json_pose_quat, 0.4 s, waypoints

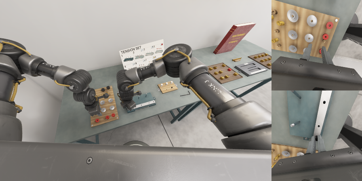R 400 64 46, 0 1 -100, -72 -70 0, 9. L 355 251 75, 1 -2 -100, -94 -33 -1, 33. Base. Camera 121 3 647, 59 2 -81, 3 -100 0
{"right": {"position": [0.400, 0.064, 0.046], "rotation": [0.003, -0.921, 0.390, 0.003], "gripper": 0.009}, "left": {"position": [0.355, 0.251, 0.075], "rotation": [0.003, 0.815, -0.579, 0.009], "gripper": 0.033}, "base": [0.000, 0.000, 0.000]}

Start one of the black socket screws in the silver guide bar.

{"right": {"position": [0.402, 0.063, 0.051], "rotation": [0.028, -0.918, 0.389, 0.068], "gripper": 0.000}, "left": {"position": [0.356, 0.250, 0.074], "rotation": [0.003, 0.815, -0.579, 0.008]}, "base": [0.000, 0.000, -0.001]}
